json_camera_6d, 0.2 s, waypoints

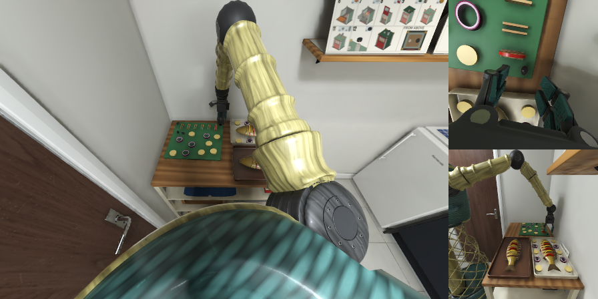R -15 -219 1105, -1 63 78, 19 -76 62, 62. Base. Head -40 50. Camera 789, 0 -64 -77
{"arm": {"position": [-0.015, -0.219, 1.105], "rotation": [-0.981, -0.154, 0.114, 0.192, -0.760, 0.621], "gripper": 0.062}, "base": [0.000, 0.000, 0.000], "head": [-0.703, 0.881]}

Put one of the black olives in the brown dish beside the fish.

{"arm": {"position": [-0.014, -0.201, 1.128], "rotation": [-0.984, -0.141, 0.110, 0.179, -0.762, 0.622], "gripper": 0.025}, "base": [0.000, 0.000, 0.000], "head": [-0.699, 0.881]}
